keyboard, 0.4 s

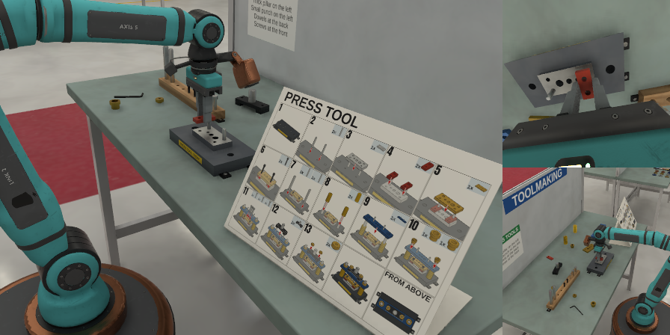R -111 462 1129, -1 100 0, -55 0 83, 23. Base. Camera 1418, 1 48 88, 100 -3 0

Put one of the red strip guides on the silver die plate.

> f10 x10
